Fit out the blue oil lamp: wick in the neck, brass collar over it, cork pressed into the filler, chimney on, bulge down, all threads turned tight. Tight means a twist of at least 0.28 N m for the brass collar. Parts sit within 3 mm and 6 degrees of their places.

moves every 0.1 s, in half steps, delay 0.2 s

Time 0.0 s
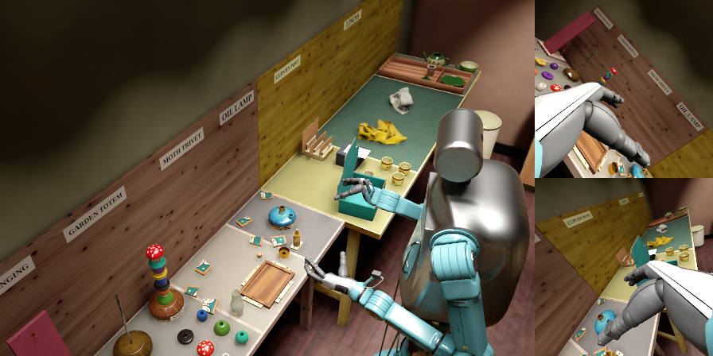C538 R561793601414542531538510592096t515488623i521606624m504606625e650810582 L538794516478493597598500522096t515512623i521394624m504394625e629804432

hold
B504503502
B513509508
B525517515
B536525521
B544531526
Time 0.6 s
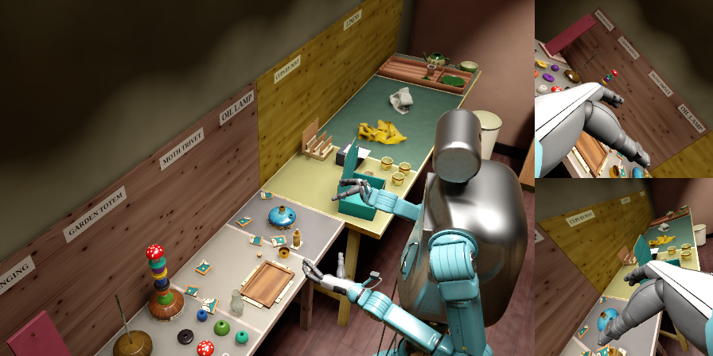C538 R556793599414541529536510593096t515488623i521606624m504606625e646810582 L534793514477493597597500523096t515512623i521394624m504394625e627804431

B547533528
B545532527
B540528523
B531522518
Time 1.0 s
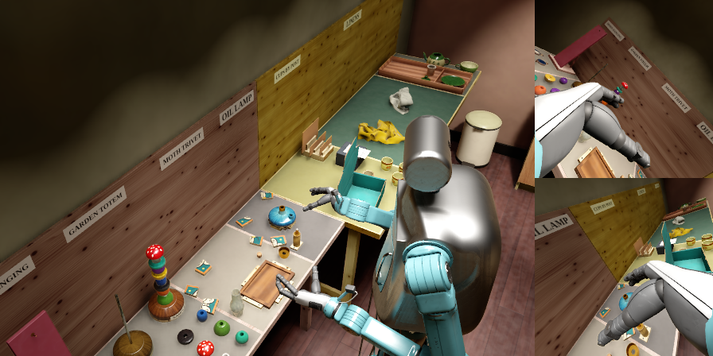C538 R526793585412542523529510595096t515488623i521606624m504606625e621810576 L511794498469493595595500531096t515512623i521394624m504394625e613804424

B520514512
hold
hold
B500500500
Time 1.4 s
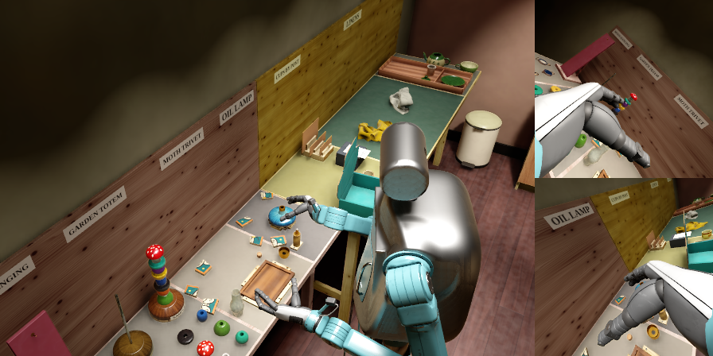C538 R508793575411542519525510596096t515488623i521606624m504606625e600810569 L497794487465493593594499535096t515512623i521394624m504394625e601804418

Rm500498500
Ri498500500m500481499
Ri496500500m500456485
Ri495500500m501444462
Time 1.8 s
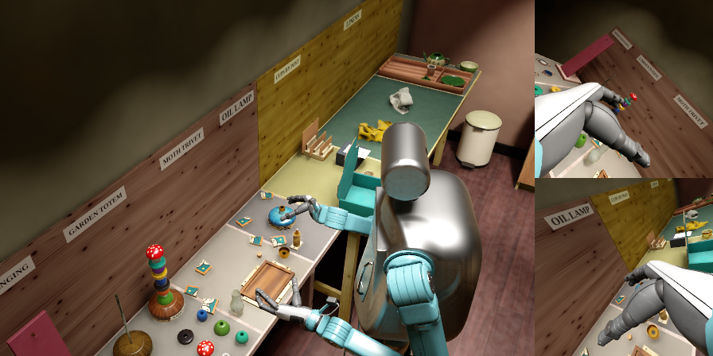C538 R509793575411542518525510596096t515488623i521606624m504605625e600810569 L498794487465493593593500535096t515512623i521394624m504394625e601804418

Rm502457456
Ri498500500m502481468
hold
Rm501498493
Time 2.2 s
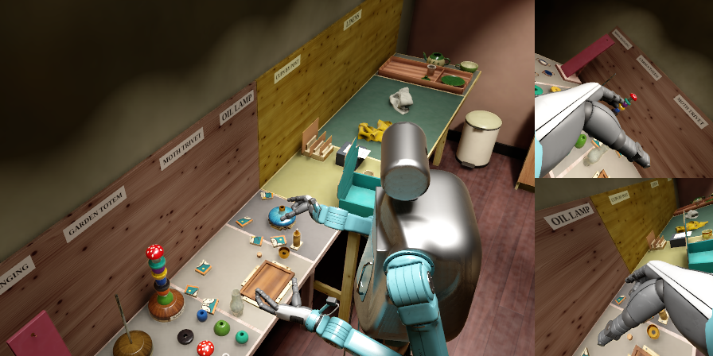C538 R509793575411542518525510596072t515488623i516604624m505545586e600810569 L498794488465493593593500535096t515512623i521394624m504394625e601804418

Ri499499500m500500495
Rt500506501i499494501
R500502502t500511501i500489501
Rt500512501i500486501
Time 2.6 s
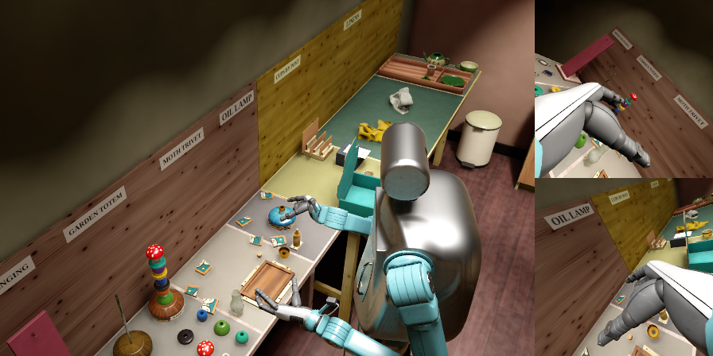C538 R509793575411542518525510596071t515488623i515604624m506543575e600810569 L498794488465493593593500535096t515512623i521394624m504394625e601804418

Rt500513500i500487500
Rt500512500i500487500
Rt500513500i500488500
Rt500513500i500488500
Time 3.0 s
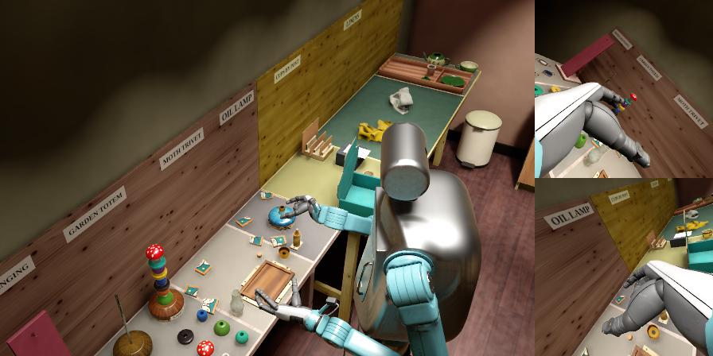C538 R509793576411542518524510596048t515503624i515588625m506544575e600810569 L498794488465493593593500535096t515512623i521394624m504394625e601804418

Rt500511500i500495500
Rt500503500i500496500
Rt500502500
Rt500498500i500499500
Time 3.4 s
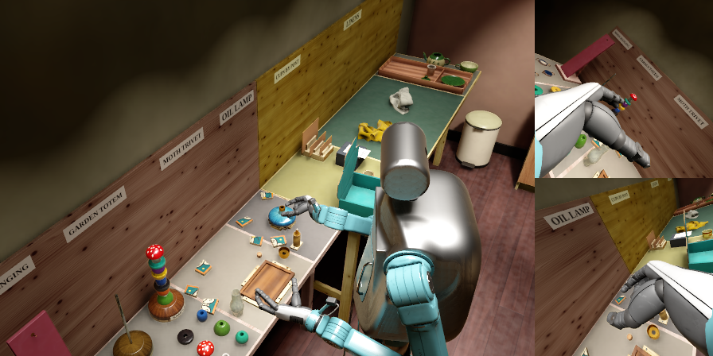C538 R509793576411542518525510596028t515517624i515576625m506544575e600810569 L498794488465493593593500535096t515512623i521394624m504394625e601804418

Rt501508499i501491499m500500498
Rt500501500i500499500m500499500
R500496506502502504500t500510499i500491499m500500499
R499486516506504512500t499499500i499504500m500500501
R499474528509508522500e514498508
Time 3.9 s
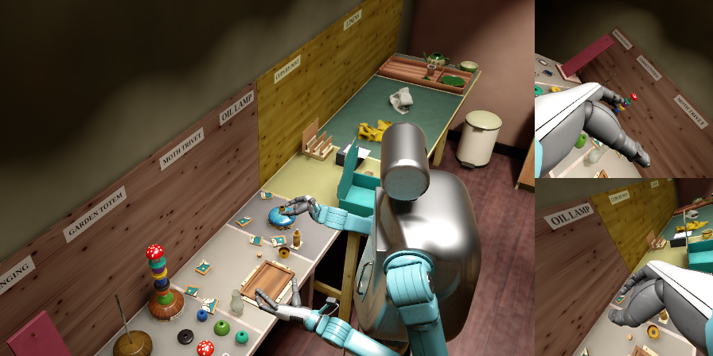C538 R509793576411541518525510596022t516520624i516571625m506543574e600810569 L498794488465493593593500535096t515512623i521394624m504394625e601804418

R499464536515508533500e522496511
R501452542521508541500e527494517
R503440542526504547500e531492523
R505430534532496551500e535490525
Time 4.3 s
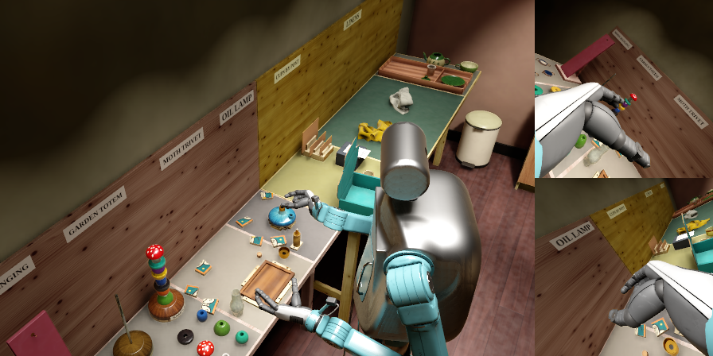C538 R509786582406523526528507596023t515520624i515574625m506544574e602810571 L498794488465493593593500535096t515512623i521394624m504394625e601804418

R505426522536488553500e539488529
R506426504540476551500e543484533
R505434482545464544500e545478536
R501454460547452532500e547474538
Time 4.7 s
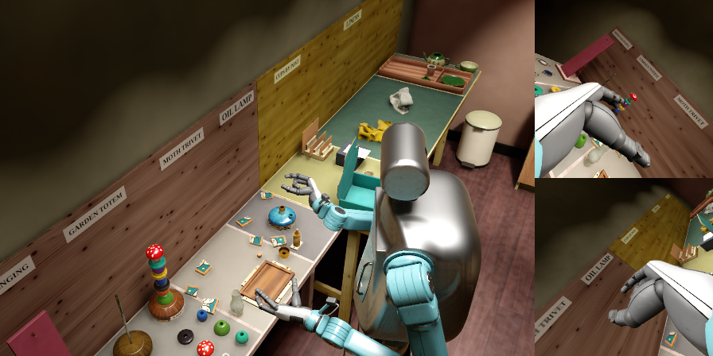C538 R509770588404481521523494597024t515520624i515574625m506544574e610808577 L498794488465493593594500535096t515512623i521394624m504394625e601804417

R496480442547442518500e547472540
R494514432546434502500e547468542
R492550432541432481500e545464542
R494586442535436459500e543460543
